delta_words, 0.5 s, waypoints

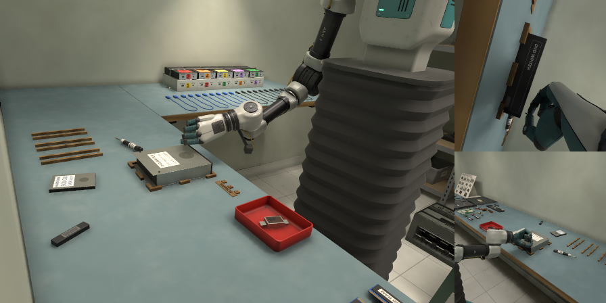R -102 369 917, -88 38 29, -34 -5 -94, 0, tips 18 38 106, 19 53 108, 7 43 69, -10 40 61, -20 38 55. Base. Camera 1226, 4 40 92, 100 -9 0

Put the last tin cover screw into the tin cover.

R right 1 down 1 near 1 tipaway 3 tipleft 8t501503498i501497498m500500500r500500500l501500500 B500500500
